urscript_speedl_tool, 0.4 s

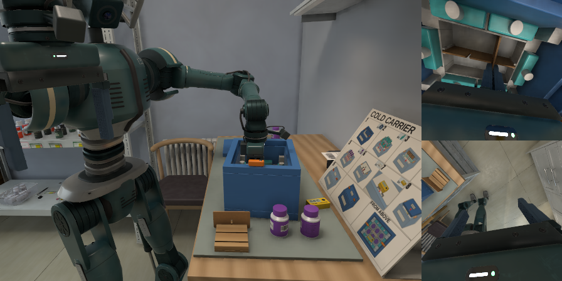R -191 96 316, 0 100 0, -49 0 -87, 110. L 123 356 717, 1 100 0, -20 1 -98, 2. Base. Camera 445, -2 31 95, 100 5 0

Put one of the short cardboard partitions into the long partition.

speedl(in_tool([0.000, 0.000, 0.000, 0.00, 0.00, 0.00]), a=5) # right
rq_move(0) # right
speedl(in_tool([0.000, 0.000, 0.025, 0.00, 0.00, 0.00]), a=5) # left
rq_move(255) # left
set_base([0.000, 0.000, 0.000])
